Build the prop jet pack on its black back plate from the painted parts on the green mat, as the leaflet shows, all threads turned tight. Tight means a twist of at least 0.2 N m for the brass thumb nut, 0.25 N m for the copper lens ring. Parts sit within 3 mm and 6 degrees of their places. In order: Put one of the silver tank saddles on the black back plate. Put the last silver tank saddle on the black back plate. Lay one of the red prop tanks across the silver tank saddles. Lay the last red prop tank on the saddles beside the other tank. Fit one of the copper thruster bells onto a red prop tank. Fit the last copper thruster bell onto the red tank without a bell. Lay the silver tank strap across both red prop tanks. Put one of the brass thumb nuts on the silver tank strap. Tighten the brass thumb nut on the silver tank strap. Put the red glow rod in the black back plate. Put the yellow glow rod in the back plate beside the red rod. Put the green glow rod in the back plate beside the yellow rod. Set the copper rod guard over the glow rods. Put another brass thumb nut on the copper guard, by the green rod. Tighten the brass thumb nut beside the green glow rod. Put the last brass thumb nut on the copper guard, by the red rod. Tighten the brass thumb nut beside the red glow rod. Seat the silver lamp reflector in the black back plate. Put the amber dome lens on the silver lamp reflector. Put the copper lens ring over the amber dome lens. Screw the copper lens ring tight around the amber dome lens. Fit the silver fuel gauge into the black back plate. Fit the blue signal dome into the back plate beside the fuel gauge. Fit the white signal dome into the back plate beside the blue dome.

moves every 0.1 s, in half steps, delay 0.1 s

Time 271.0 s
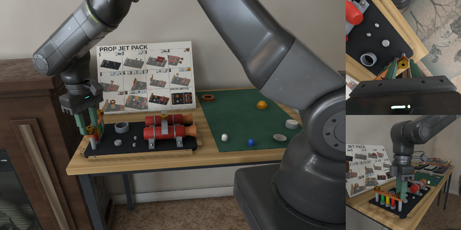C527 R433590399500600500446500416034e494474359

hold
hold
hold
R502498499500502500500
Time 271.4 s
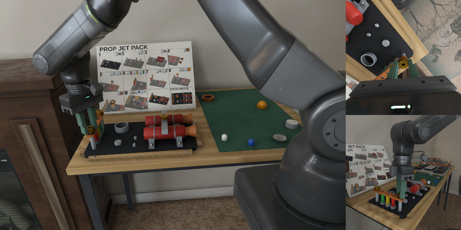C527 R433590399500600500446500416025e494474359

R502498499500536500500
R502498499500582500500
R502498499500604500500
R501498497500610500500
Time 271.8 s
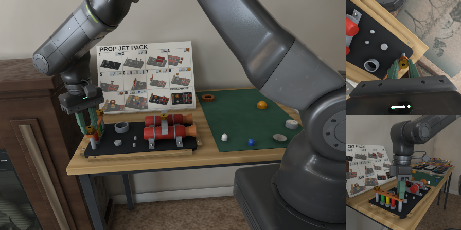C527 R433590399500600500423500436025e494474359

R501498497500610500500
R501498497500610500500
R502498499500610500500
R502498499500610500500
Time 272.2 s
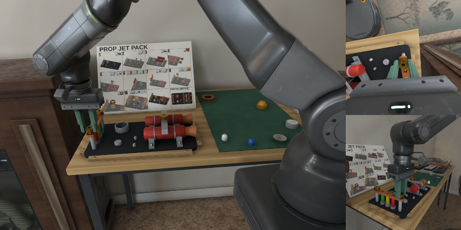C527 R433590399500600500400500503025e494474359

R502498499500610500500
R502498499500610500500
R501498497500610500500
R501498497500610500500
